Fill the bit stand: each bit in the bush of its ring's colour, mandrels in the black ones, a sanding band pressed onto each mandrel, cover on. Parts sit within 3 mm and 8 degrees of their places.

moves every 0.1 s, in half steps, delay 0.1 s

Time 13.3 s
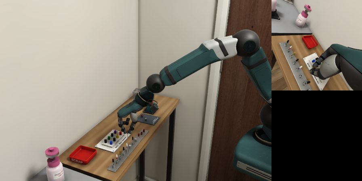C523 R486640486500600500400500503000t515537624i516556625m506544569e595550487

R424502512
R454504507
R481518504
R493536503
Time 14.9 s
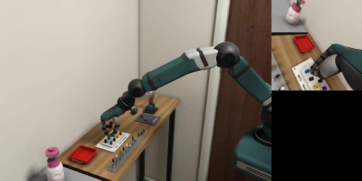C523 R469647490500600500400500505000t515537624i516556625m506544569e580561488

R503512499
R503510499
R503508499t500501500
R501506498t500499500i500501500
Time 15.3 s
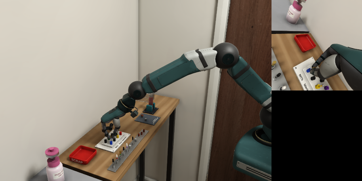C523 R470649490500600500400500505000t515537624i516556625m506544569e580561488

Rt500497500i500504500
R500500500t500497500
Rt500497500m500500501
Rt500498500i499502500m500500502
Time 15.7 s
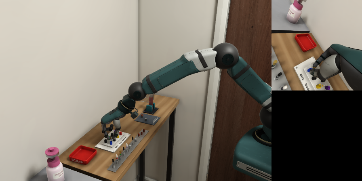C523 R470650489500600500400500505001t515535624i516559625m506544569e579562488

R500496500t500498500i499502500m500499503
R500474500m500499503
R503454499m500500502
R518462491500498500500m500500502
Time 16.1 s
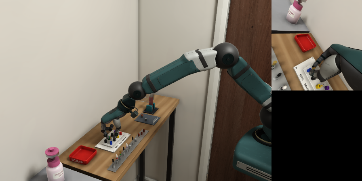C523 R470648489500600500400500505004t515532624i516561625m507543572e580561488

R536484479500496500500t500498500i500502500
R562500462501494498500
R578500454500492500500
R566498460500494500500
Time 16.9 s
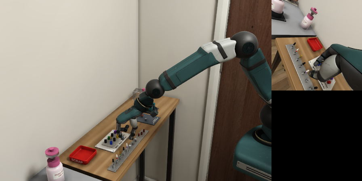C523 R487645480499600500400499499008t515530624i516563625m507543574e593551485

R498530499
R500514500
R500506500
hold
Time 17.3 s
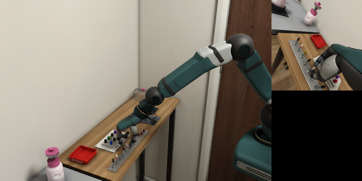C523 R487652479500600500400500499008t515530624i516563625m507543574e590553485

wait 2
Rt501503500i500499500m500500498
R503500499t500504500i500497500m499500500
hold
Rt500504500i500497500m500500501
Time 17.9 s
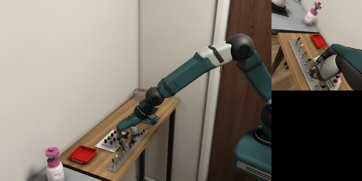C523 R487652479500600500400500499005t515533624i516562625m506543574e590553485

Ri500497500
Rt500503500i500497500
Rt500499500i500500501
Rt500502499i500498499m500500498
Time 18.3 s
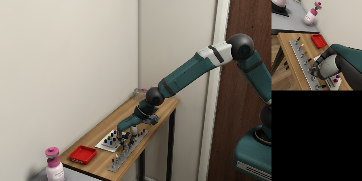C523 R487652479500600500400500498000t515536624i516558625m506543574e590553485

Rt500501500i500498500m499500500
Rt500502500i500497499m500500499
Rm500500498
Rt500502499m500500497
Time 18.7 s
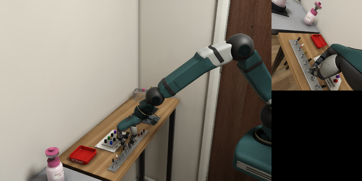C523 R487652479500600500400500498000t515537624i516557625m506543574e590553485

Rm500500497
hold
Rm500500498
hold
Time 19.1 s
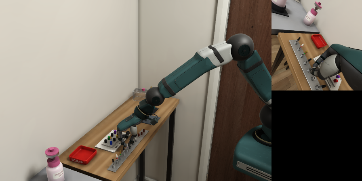C523 R487652479500600500400500498000t515537623i516556625m506544570e590553485

R500498500
R500486500
R500472500
R500456500
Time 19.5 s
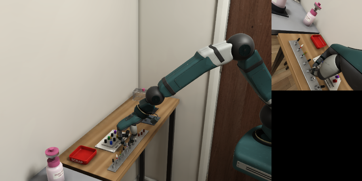C523 R487651479500600500400500498000t515537623i516556625m506544569e591552485

R498446503
R492446516500502500500
R486454534500506500500
R475474558500510500500
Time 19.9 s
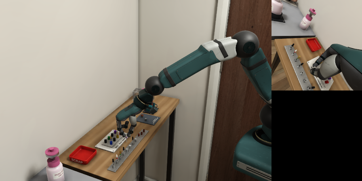C523 R486640481500600500400500500000t515537623i516556625m506544569e595550485

R467490577500514500500
R463500586500514500500
R463500586500514500500
R468500580500514500500
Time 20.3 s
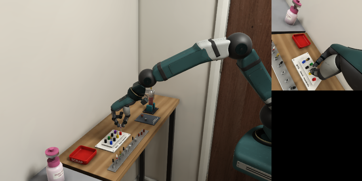C523 R479638496500600500400500509000t515537623i516556625m506544569e591553489

R472500570500512500500t501502500
R480500551502508501500
R486504534
R495520518502502501500
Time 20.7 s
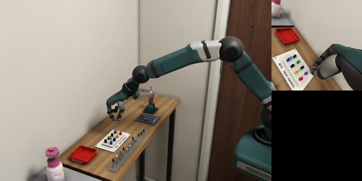C523 R474638509500600500401500516000t515538624i516556625m506544569e585557494

R497536508
R499538502
R502526501
R503512499
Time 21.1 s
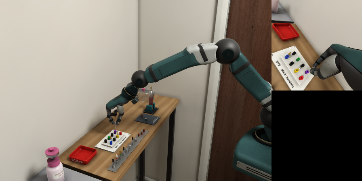C523 R473644510500600500401500517000t516538624i516556625m506544569e583559495

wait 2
R500500500
R499500502
R497502505500502500500
R494504508
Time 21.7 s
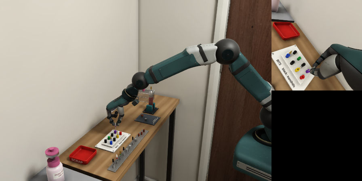C523 R473645510500600500401500517000t516538624i516556625m506544569e583559495

R496506507
R499508502
R500510500
R500512500
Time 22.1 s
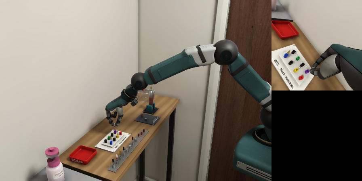C523 R472647511500600500402500518000t516538624i516556625m506544569e582560496

R500512500
R502510501t500501500i500499500
R502508501
R500506500t500499500i500501500
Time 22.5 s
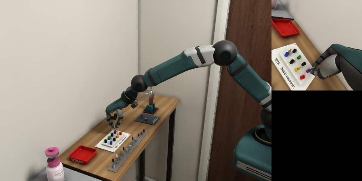C523 R472649511500600500402500518000t515538624i516556625m506544569e581561496

Rt500497500i500503500
Rt500497500
Rt500497500
Rt500497500i499502500m500500502
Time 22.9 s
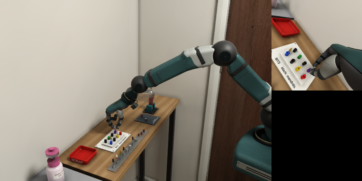C523 R472650511500600500402500518001t515535624i516558625m506544569e581561496

Ri499502500m500499503
Ri499502500m500499503
R502496501m500500502
R502476501i500501500m500501502
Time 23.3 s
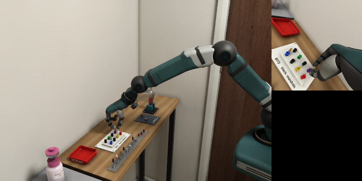C523 R472650511500600500402500518004t515533624i516560625m506543572e581561496

R501456498
R502464482500498500500
R507486461500494500500t500498500i500502500
R512500436500490500500
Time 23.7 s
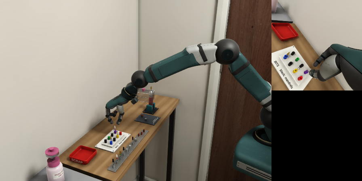C523 R472643510500600500401500517005t515533624i516561625m506544574e583559495

R516500416500486500500
R516500405500484500500
R516500402500482500500
R518500403500484500500
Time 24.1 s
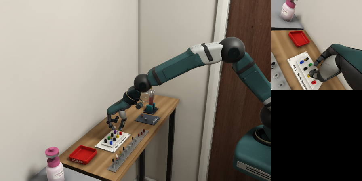C523 R475644495500600500400500508008t515531624i516563625m506544574e586556490

R518500403500484500500
R515498411500484500500
R514500422500486500500
R511500442498490499500
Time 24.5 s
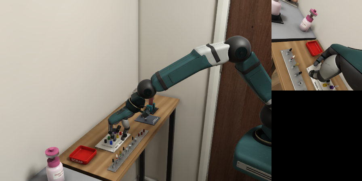C523 R479643476499600500400500495008t515531624i516563625m506544574e588554484

R508504460498494499500
R505522479
R501542491
R498544499
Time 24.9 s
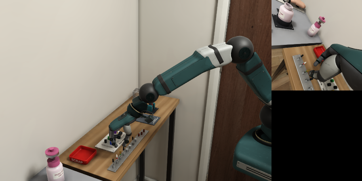C523 R481645467500600500400500490008t515531624i516563625m506544574e588554481

R500532500
R502516501
hold
hold
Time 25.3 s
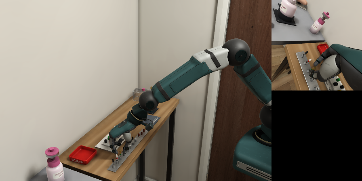C523 R481652467500600500400500491008t515531624i516563625m506544574e586556481

hold
R500498500
Rt500503500i500498500m500500499
Rt500502500i500499500m500500501
Rt500503500i500498500m500500499
Rt500503500i500497500m500500501
Rt500504500
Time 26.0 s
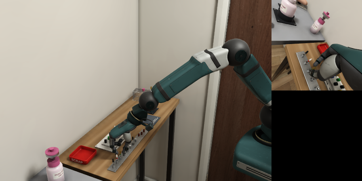C523 R481652467500600500400500491004t515533624i516561625m506544574e586556481

Ri500496500
Rt500499500i500499500
Rt500502499i500498499m500500498
Rt500502500i500498500m500499500
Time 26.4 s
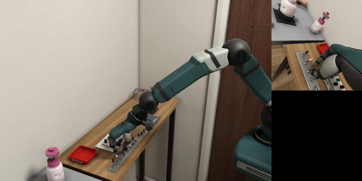C523 R481652467500600500400500491000t515536624i516558625m506544575e586556481

Rt500502500i500498500m500500499
Rm500500498
Rt500502499i500497499m500500497
Rm500500497
Rm500500497
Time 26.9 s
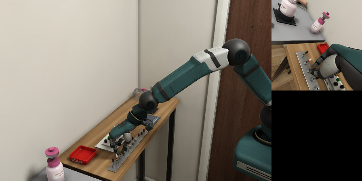C523 R481652467500600500400500491000t515537624i516556625m506544572e586556481

hold
hold
hold
R502496501
R502486501
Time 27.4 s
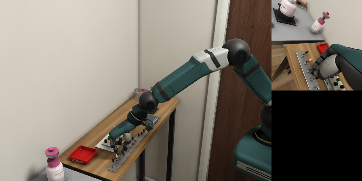C523 R481652467500600500400500491000t515537624i516556625m506544569e586556481

R500474500
R500458500
R499446502
R494444515500502500500
